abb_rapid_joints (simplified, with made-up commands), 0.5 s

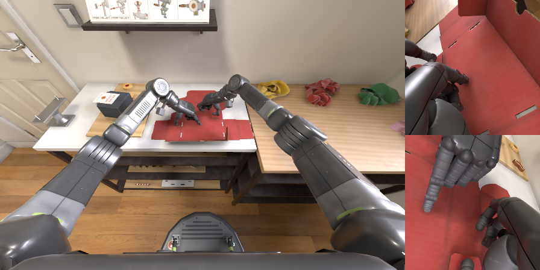R joints 71 12 -62 43 92 -61 -56, 634 -33 11, 2 9 -100, 30 95 9, 27, tips 17 18 106, 16 76 107, 6 44 74, -10 40 66, -21 39 60. L joints 60 16 -45 63 76 -81 -59, 562 69 12, 1 1 -100, -3 100 1, 73, tips 15 12 122, 15 -108 123, 6 -43 74, -10 -40 66, -21 -39 60. Torso joints 256. Base. Camera 103 1 536, 60 0 -80, -1 -100 0
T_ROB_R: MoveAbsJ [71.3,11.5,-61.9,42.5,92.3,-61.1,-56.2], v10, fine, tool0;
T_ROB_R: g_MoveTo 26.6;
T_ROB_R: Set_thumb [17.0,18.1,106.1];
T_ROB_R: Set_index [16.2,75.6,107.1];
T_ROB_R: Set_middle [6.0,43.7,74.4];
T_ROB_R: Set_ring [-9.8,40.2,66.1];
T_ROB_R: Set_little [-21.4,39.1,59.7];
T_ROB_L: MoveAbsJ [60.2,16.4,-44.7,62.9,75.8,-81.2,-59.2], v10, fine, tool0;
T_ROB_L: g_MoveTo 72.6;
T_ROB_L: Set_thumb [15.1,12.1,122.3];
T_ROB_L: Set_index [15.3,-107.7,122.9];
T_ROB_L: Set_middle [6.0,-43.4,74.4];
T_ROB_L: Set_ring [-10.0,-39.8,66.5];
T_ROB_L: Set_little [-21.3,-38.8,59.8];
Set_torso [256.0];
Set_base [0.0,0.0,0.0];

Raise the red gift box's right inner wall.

T_ROB_R: MoveAbsJ [73.6,25.9,-59.7,57.2,95.5,-68.7,-52.1], v300, fine, tool0;
T_ROB_R: g_MoveTo 26.5;
T_ROB_R: Set_thumb [16.6,18.6,106.2];
T_ROB_R: Set_index [16.3,75.4,107.2];
T_ROB_R: Set_middle [6.0,43.7,74.6];
T_ROB_R: Set_little [-20.9,39.4,59.7];
T_ROB_L: MoveAbsJ [59.5,15.9,-45.5,61.5,75.3,-80.7,-60.1], v20, fine, tool0;
T_ROB_L: g_MoveTo 57.6;
T_ROB_L: Set_thumb [13.2,7.8,122.7];
T_ROB_L: Set_index [17.9,-110.7,120.8];
T_ROB_L: Set_middle [6.2,-44.0,74.0];
T_ROB_L: Set_ring [-10.1,-39.5,67.1];
T_ROB_L: Set_little [-20.9,-38.7,59.9];
